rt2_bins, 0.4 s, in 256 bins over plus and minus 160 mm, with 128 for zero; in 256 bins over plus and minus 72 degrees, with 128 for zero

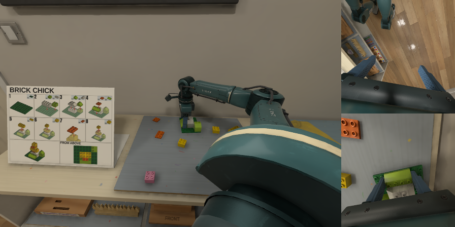R 414 -544 32, 1 0 -100, 69 -72 0, 63. L 281 307 275, 0 0 -100, 0 100 0, 110. Base. Head -49 32. Camera 87 -66 445, 56 -64 -53, -75 -66 0

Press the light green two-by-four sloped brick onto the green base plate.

0 128 128 133 128 128 128 77 128 128 128 128 128 128 0 128 128 128 128 128
